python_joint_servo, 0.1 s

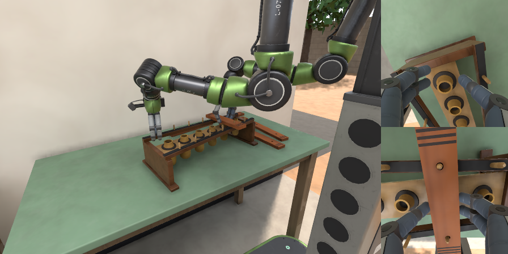R joints -35 8 89 35 -79 115, 424 98 148, 1 -1 -100, 16 -99 1, 42, tips 0 -30 145, 12 29 147, -12 29 147. L joints 46 -8 109 35 -82 120, 381 440 172, 0 0 -100, 96 -27 0, 44, tips 0 31 146, 12 -30 147, -12 -30 147. Torso joints 797. Base. Camera -305 623 475, 84 -40 -38, -45 -89 -4
right.servo_j([-0.619, 0.134, 1.549, 0.613, -1.373, 1.999])
right.gripper.move(0.042)
right.move_thumb(0.000, -0.030, 0.145)
right.move_index(0.012, 0.029, 0.147)
right.move_middle(-0.012, 0.029, 0.147)
left.servo_j([0.796, -0.132, 1.911, 0.603, -1.423, 2.092])
left.gripper.move(0.044)
left.move_thumb(0.000, 0.031, 0.146)
left.move_index(0.012, -0.030, 0.147)
left.move_middle(-0.012, -0.030, 0.147)
torso.move(0.797)
base.move(0.000, 0.000, 0.000)

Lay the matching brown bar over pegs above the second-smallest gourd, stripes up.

right.servo_j([-0.617, 0.133, 1.555, 0.614, -1.378, 2.000])
right.gripper.move(0.045)
right.move_thumb(0.000, -0.032, 0.145)
right.move_index(0.012, 0.032, 0.147)
right.move_middle(-0.012, 0.032, 0.147)
